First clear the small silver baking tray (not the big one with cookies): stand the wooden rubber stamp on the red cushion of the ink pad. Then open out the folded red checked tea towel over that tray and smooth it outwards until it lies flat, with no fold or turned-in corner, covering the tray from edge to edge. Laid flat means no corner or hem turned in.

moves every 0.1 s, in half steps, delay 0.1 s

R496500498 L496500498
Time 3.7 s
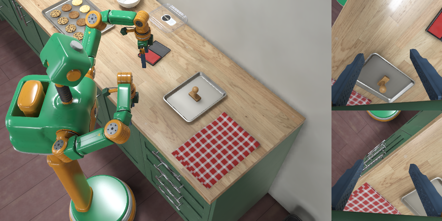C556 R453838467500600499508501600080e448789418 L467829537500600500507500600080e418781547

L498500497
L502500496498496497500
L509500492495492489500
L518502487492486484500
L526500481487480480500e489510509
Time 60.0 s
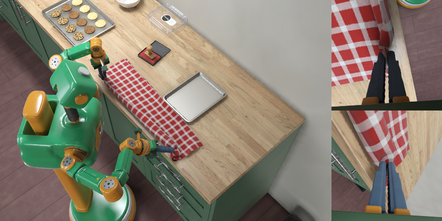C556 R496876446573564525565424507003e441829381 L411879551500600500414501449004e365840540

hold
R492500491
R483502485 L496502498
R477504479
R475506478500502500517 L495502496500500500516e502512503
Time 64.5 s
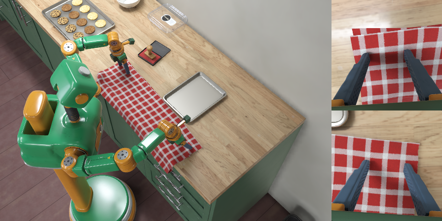C556 R512882458535591523554500416060e451831411 L435882568511599509563500422060e380825548

R498508497 L496508498
L497510499
R498502501
hold
hold
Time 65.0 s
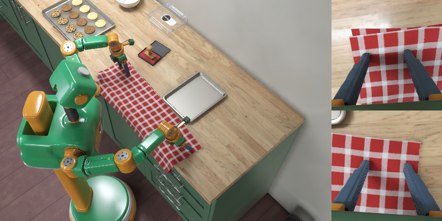C556 R511883458536591523554500416060e452832411 L435883568512599509563500422060e380825548

R498502501500500500500 L500506500
L499502498
hold
hold
hold
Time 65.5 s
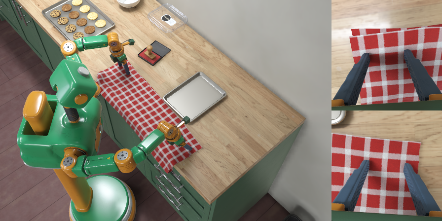C556 R511883458536591522554499416061e452832411 L435883568511599509563500422060e380825548

R498502501503502501500 L499502498500498500500
R497502502504506502492 L501500497500496500490
R495502503 L501500494500498500490
R495502503501500502491 L501502494500500500491
R493502504 L503502493
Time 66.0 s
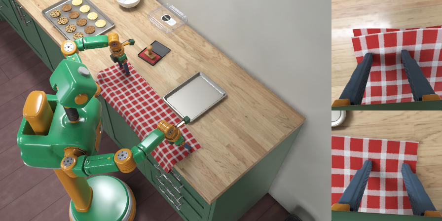C556 R511883459536591522552501414053e452831411 L436883567511599509564500423050e380825548

R493502507501500502490 L505500492500500500493
R494502509501500502490 L505500492
R494502509500500500492 L505502492499500498490
R493502507 L505500490499500498490
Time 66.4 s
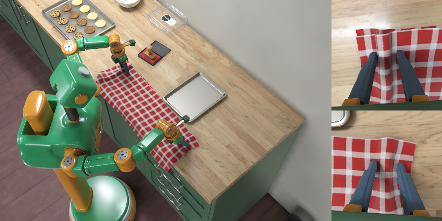C556 R510883460536591522552501415034e452831412 L437883566511599509564500423034e381824548

R493502507503500501492 L505500490500500500494
R493502507 L504502491
R493502507500500500492 L504500491500500500491
R491502508 L505500492500500500491
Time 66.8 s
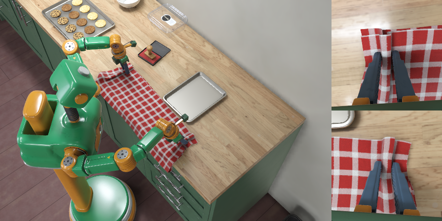C556 R509883462536590523552501415019e451831412 L438883564511599509564500423019e382824548

R493502507 L505502492
hold
R497502499
R497502499501500502496 L499500498499500498509
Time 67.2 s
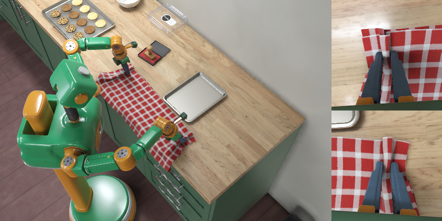C556 R508883463536590523552500415013e451831412 L439883563511599509564500423013e383824549

R497502499501500502509
hold
hold
hold
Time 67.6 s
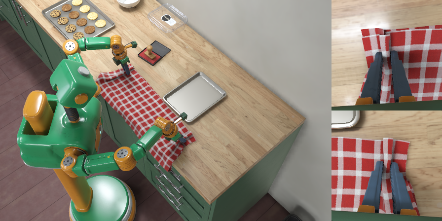C556 R508883463536591523552501415014e451831413 L439883563511599509564500423014e382824549

R499500498
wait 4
R500502493502496499505 L495500503497502499510
R504504488503494501509 L493500507496504498509
R506504487 L491500508
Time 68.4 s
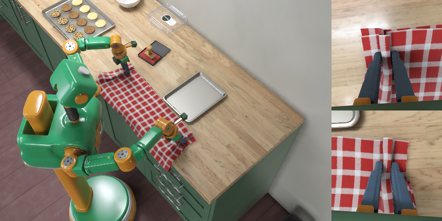C556 R509883463535590524554502416022e451831412 L438883564512599507563498422023e382824549

R506504487501500502505 L491502508500500500505
R508504486500500500500 L491500508
R508504486500500500504 L491500508500500500504
R508504486 L491502508
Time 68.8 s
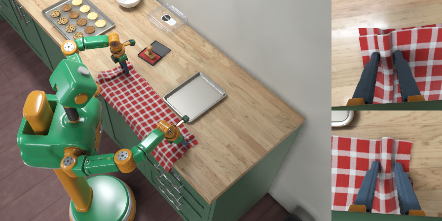C556 R510883460535590525554503416031e452832411 L436883566512599507562497422031e381825548

R507504484498500501505 L493500507500500500505
R507504484 L493500507
R506504487 L494502509
hold
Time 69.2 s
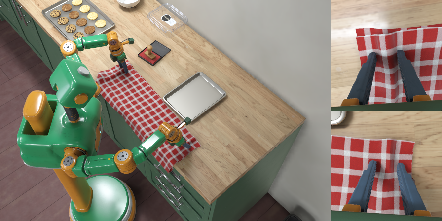C556 R512883458534591525555502416036e452832410 L435883568513599506562497422036e380825548

L497500499
hold
R501504497
hold
hold
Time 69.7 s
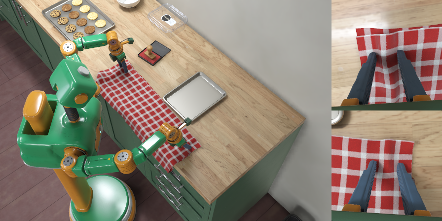C556 R512883457534591525555502416036e452832410 L435883569512599506562497422036e380825548

R499504498499502498503 L498502501501500502503
R501504497498502497504 L497502502504500502505
R501504494 L495502503
L495500503
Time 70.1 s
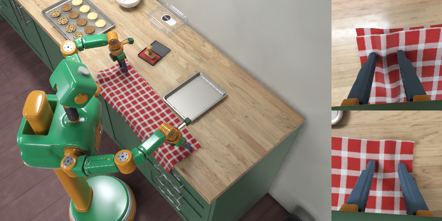C556 R512883457536590524554500416040e452832410 L434883569511599508562499422036e380825548

hold
hold
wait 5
L502502499
hold
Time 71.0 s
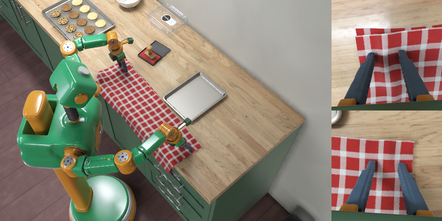C556 R513883456536590523554500416040e452832410 L434883570511599508562499422041e380825547

hold
R499502498
R499502498501500502495 L501500497500500500494
hold
R498502501500500500496 L502500496500500500496
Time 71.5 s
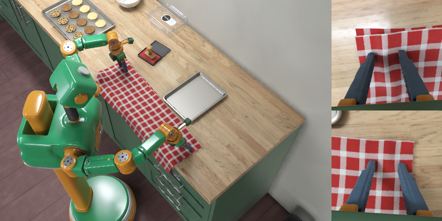C556 R513883456536590524554501416035e452832410 L434883570511599508562500422036e380825548

R495502503 L501500494
R495502503500500500496 L501502494499500498496
R495502503 L501500494
R496502505501500502496 L501500494500500500496
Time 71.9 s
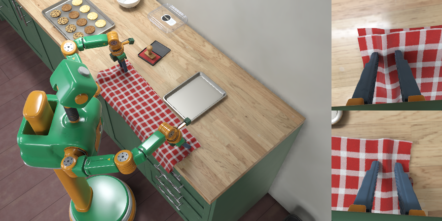C556 R512883457536590523554500416027e452832410 L435883569511599508562499422028e380825548

R496502505 L501502494
R495502503500500500496 L501500494500500500495
R495502503 L501500494
R495502503500500500496 L502500496500500500496
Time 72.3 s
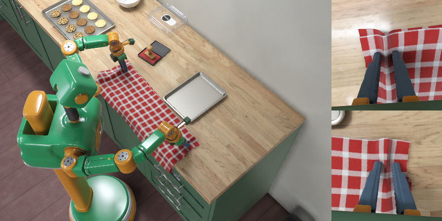C556 R512883458536590523554500416020e452832410 L435883568511599508562500422019e380825548

R495502503 L502500496
R495502503501500502496 L501502494499500498496
R495502503 L501500494
R495502503 L501500494500500500500
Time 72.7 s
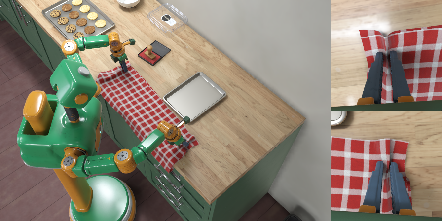C556 R511883459536591523554500416012e452832411 L436883567511599508562499422012e381825548

hold
hold
hold
R499502498503498501510 L497502499499500498508
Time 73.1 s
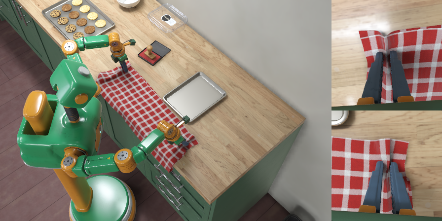C556 R511883459536591523554500416012e452831411 L436883567511599508562499422011e381824548

R499502498503498501519 L495502503499500498516
R499502498501500502500 L493502504
R499504498501500502510 L494502506500500500509
L496502505
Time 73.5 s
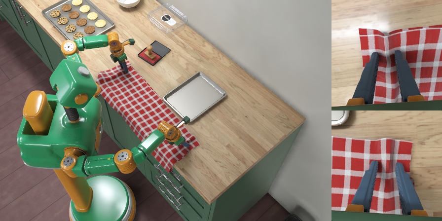C556 R511883459535590525554502416031e452832411 L436883568512599508562499422027e380825548

R501504497500500500510 L495500503
L497492502
R500504496500500500510 L499484503498500501490
R501502494 L500484512495502508492
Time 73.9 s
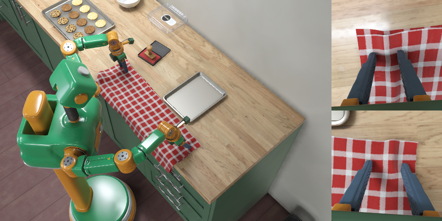C556 R511883459535590525555502416051e452832411 L435882569512599507562499422036e380825548

L501488521492504514490
L504492528489504521500
L504496533486504523489
L504498533486504523500
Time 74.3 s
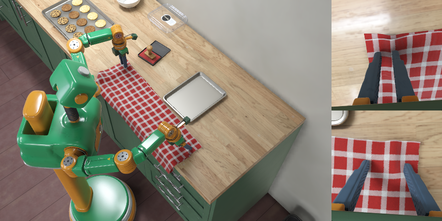C556 R511883458535590525555502416060e452832410 L435879573502600501561500420018e389824551

L501500532486504523492e581514516
L500500526488504519500e576510509
L499500522491504515500e567510501
L500502514494502509500
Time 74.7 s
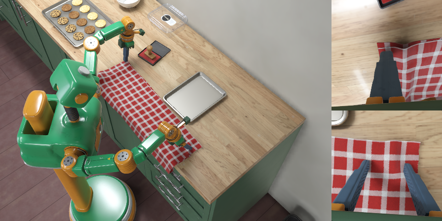C556 R511883459535590525555502416060e452832410 L436879580485598489558500418000e406827555

L500502507498500504500
L498500501
hold
hold
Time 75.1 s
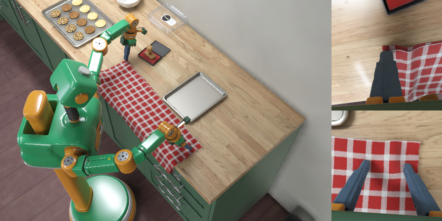C556 R511883459535590525555502416060e452832410 L437879583480597486557499418000e413828555

hold
hold
L496500498
hold
hold
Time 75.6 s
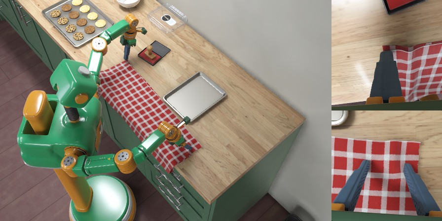C556 R511883459535590525555502416060e452832410 L436879583480597486557500418000e413828555

L497506495
L497514495
L497518495
L499516494e500498500
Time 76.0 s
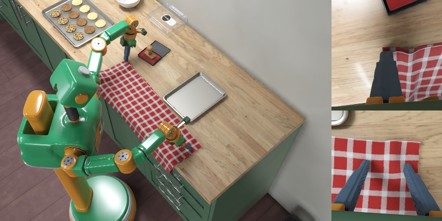C556 R511883459535590525555502416060e452832410 L436881583480597486557500418000e412829555

L499512494e502494499
L498510497e502498499
hold
L497510499
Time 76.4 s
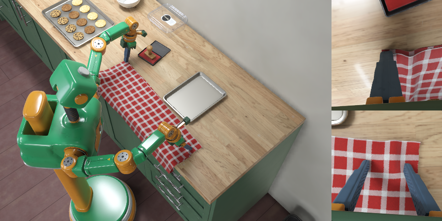C556 R511883458535590525555502416060e452832410 L436882582480597487557500418000e412828555

L497510499498500501500
hold
hold
R500504500497502499500
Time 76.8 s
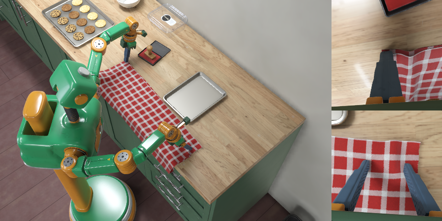C556 R511883458535590525555502416060e452832410 L436882582480597487557500418000e412828555

R500506500
R501504494
R505504490500500500500
R509504487
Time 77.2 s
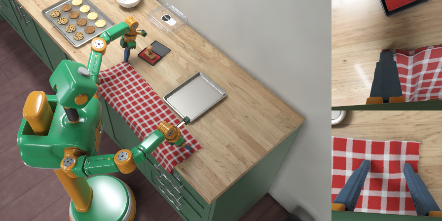C556 R512883458536590523554500416060e452832411 L436882582481597486557500418000e412828555

R508504486
R508504486
R509504487
R505504492
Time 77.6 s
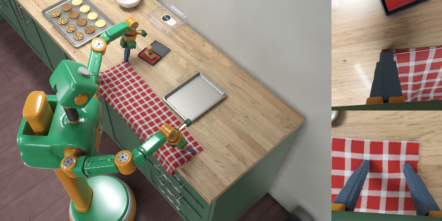C556 R514883455536590523554500416060e452832410 L436882582481597486557500418000e412828555

hold
hold
R501506497 L497506502497500507500
R501506497497502499500 L497506502491500513500
L492502503490498514500
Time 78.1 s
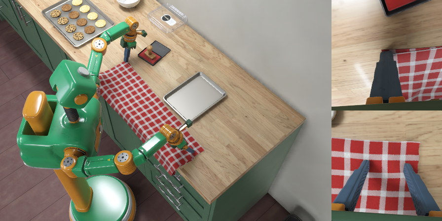C556 R514883454536590523554500416060e452832410 L436882582478596485557500418000e417829554

L494502501491498513500
R501504494 L499506498
R504504491 L501506497499500503500
R504504491
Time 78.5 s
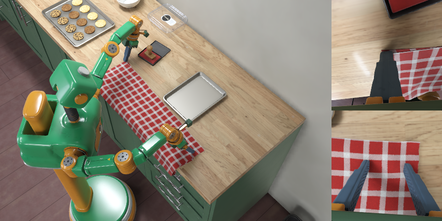C556 R514883454537590522554499416060e452832410 L436882582471593480557500418000e426832552

R505504490 L500506500
R506504487
R507504489
R505504492
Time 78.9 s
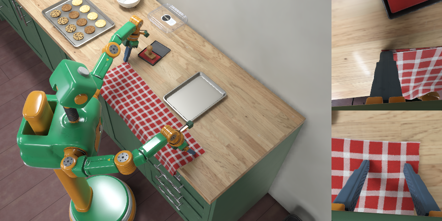C556 R515883452536590522554499416060e452833410 L436882582470593479557500418000e426832552

hold
hold
hold
R502504492500500500490
R504504488501500502490
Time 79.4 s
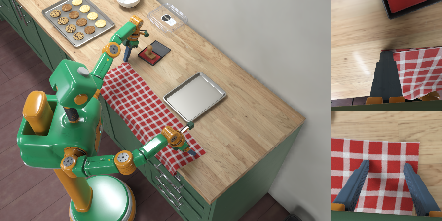C556 R516883451537590522554499416059e452833409 L436882582470593479557500418000e426832552

R504504488501500502490
R504504488500500500490 L500506500
R504504488500500500490
R504504488500500500490
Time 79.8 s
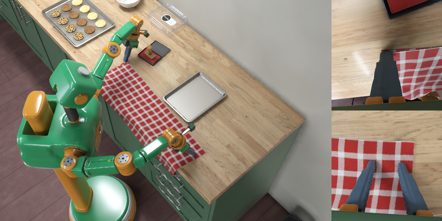C556 R517883449536590523554500416040e452833409 L436882582470593480557500418000e426832552

R504504488501500502490
R503504486501500502490
R504504488498500501490
R504504488497500499490
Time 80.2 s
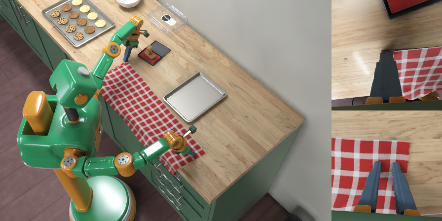C556 R518883447536590524554501416020e452834408 L436882582470593479557500418000e426832552

R504504488500502500495
R504504488500502500500
R504504491
R501502494
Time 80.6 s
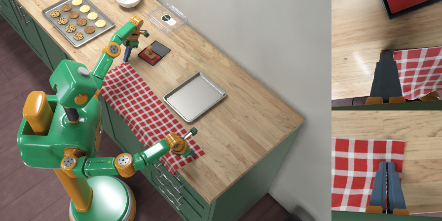C556 R519883445536590523554500416002e452834408 L436882582470593480557500418000e426832552

R501500497
hold
R500494500
R497488499
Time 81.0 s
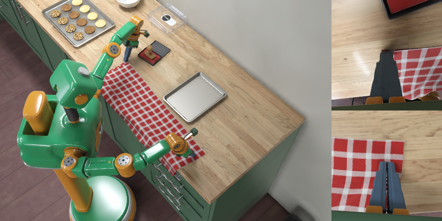C556 R519883444536590523554500416002e452834408 L436882582470593480557500418000e426832552

R493476497500500500495
R490464495
R486458492
R482460490
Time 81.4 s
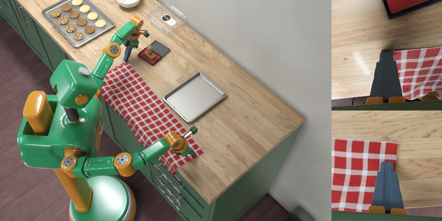C556 R518877443536590523554500416000e451830406 L436882582470593480557500418000e426832552

R487474494
hold
hold
hold
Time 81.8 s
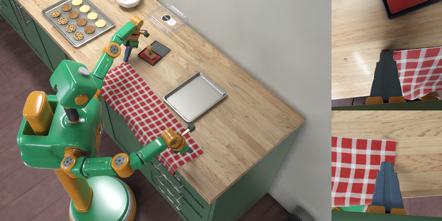C556 R516872442536590523554500416000e450828405 L436882582470593480557500418000e426832552

hold
hold
R498502501
R499502503
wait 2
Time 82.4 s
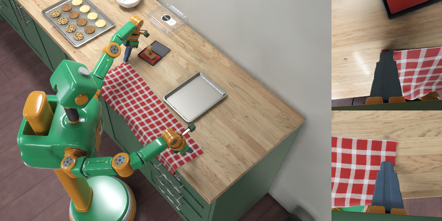C556 R516872443536590523554500416000e450828405 L436882582470593480557500418000e426832552

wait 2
R504506507502500499510
R508512514504500495524
R510516520506498494500
R512518523506498494516
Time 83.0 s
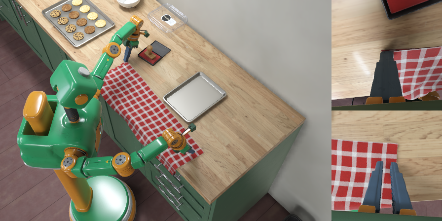C556 R517874444537590524554500416023e451829406 L436882582470593480557500418000e426832552

R515518524507500493500
R514518522507500493505
R510520515
R504524510503500498500
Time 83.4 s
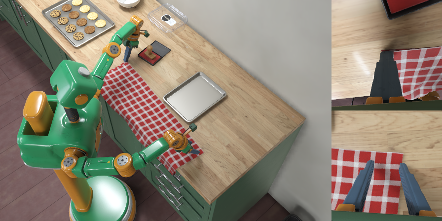C556 R520878449541586529555502416044e452832407 L436882582470593480557500418000e426832552

R501522506
R501518502
R499514498
R499510498
